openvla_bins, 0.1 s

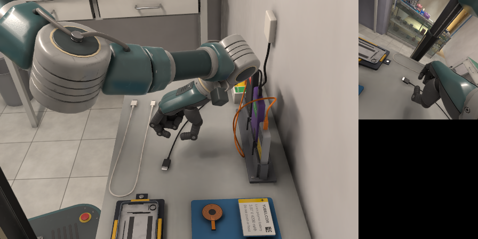R -8 42 808, -4 83 56, -98 -14 12, 10, tips 17 30 106, 18 64 108, 6 44 74, -10 41 66, -21 40 59. Base. Camera 597, -6 -78 -63

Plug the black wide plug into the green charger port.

127 132 130 111 131 126 25 128 128 128 128 128 128 128 128 128 128 128 128 128 128 128 128 128 128
